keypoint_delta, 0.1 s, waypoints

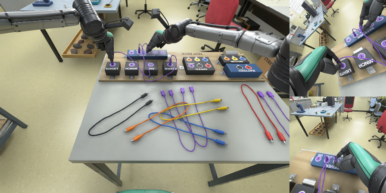R 17 343 593, -58 81 9, 12 -3 99, 1, tips 13 36 124, 16 59 126, 7 45 63, -10 43 56, -22 42 51. L -142 319 482, -1 100 1, 6 1 -100, 0, tips 15 -40 123, 17 -53 124, 7 -45 63, -10 -42 57, -22 -41 51. Base. Head 0 40. Camera 400, 0 77 64, 100 0 0

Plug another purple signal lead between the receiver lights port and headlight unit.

R499504501502500504501500495t503517494i503483494m500500500r500500500l501499500 L499516502499500492498501501t502485495i502515493m500500500r500499500l501501501 B500499500 E501500
